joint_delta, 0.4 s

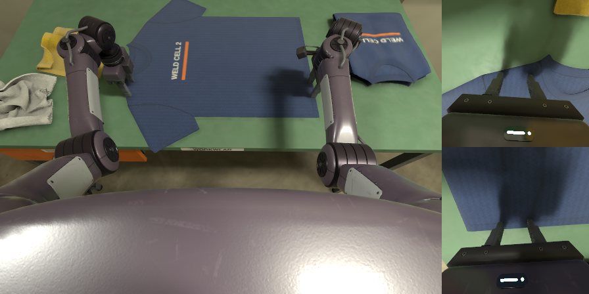R joints 35 6 2 63 27 -98 59, 609 -317 817, 0 0 -100, 100 0 0, 51. L joints 39 7 17 57 -45 -97 -63, 613 320 818, 0 0 -100, 100 0 0, 51. Torso joints 733. Base. Head 0 66. Camera 116 0 1420, 40 0 -92, 0 -100 0

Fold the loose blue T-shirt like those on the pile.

R500498502495499506500500 L501503495493503508500500 B500500500
